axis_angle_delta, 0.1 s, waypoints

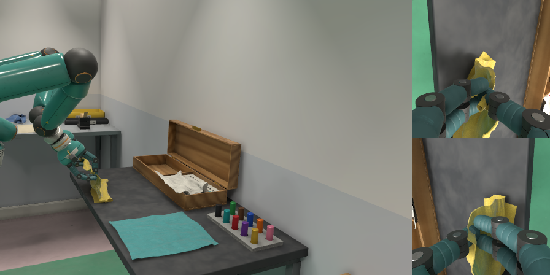R 427 -98 100, 63 0 -77, -77 0 -63, 0, tips 0 -10 145, 12 1 146, -12 1 146. L 427 100 98, 63 0 -78, 78 0 63, 0, tips 0 5 146, 12 -1 146, -12 -3 147. Base. Camera 143 -1377 508, 49 85 -19, 87 -48 6

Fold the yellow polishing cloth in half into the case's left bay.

right position: 0.3 0.0 0.7; rotation: 0.22 0.97 -0.06 1.2; thumb: 0.0 1.5 -0.7; index: 0.0 -1.2 -0.6; middle: 0.0 -1.2 -0.6
left position: 0.2 -0.1 0.6; rotation: -0.31 0.95 0.02 1.0; thumb: 0.0 -2.6 -1.6; index: 0.0 1.9 -1.1; middle: 0.0 2.3 -1.2
